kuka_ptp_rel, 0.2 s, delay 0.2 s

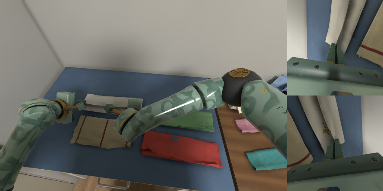R joints 85 3 -112 104 60 -109 65, 483 36 812, 73 1 -69, 69 -10 72, 3. L joints 8 32 -7 125 48 -82 -51, 502 272 815, 68 -14 -72, -71 10 -70, 3. Torso joints 265. Base. Head 0 52. Camera 172 0 1292, 62 0 -79, 0 -100 0

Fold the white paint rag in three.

R: PTP_REL {A1 -0.03, A2 -0.01, A3 -0.01, A4 -0.12, A5 -0.12, A6 0.20, A7 -0.14}
R: GRIP(20.5)
L: PTP_REL {A1 -0.39, A2 -0.12, A3 0.04, A4 0.28, A5 -0.63, A6 0.60, A7 -0.18}
L: GRIP(19.6)
